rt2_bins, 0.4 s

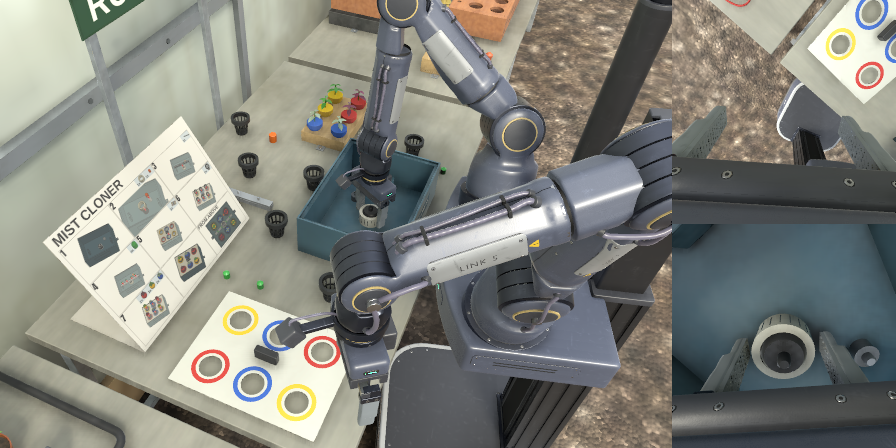R 331 -213 27, 0 0 -100, 70 -71 0, 68. L 320 401 325, 0 0 -100, 35 -94 0, 110. Base. Camera 312 792 1025, 7 -69 -72, -99 -13 3

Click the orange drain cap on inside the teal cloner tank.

0 132 125 194 128 126 109 158 128 128 128 128 128 128 0 128 128 128
